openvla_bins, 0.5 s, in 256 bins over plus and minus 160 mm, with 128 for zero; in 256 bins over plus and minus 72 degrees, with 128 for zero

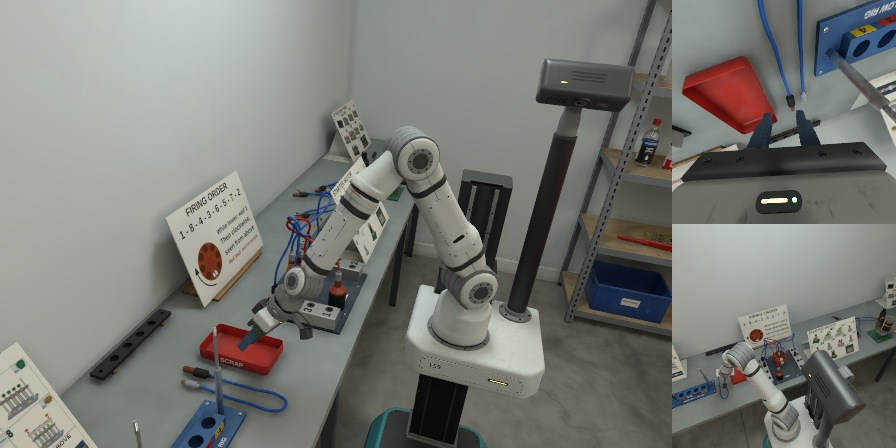R -214 287 1161, -63 69 36, -37 14 -92, 34. Base. Camera 1716, 6 -89 -45

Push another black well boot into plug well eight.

80 167 136 158 116 138 80 128 128 128
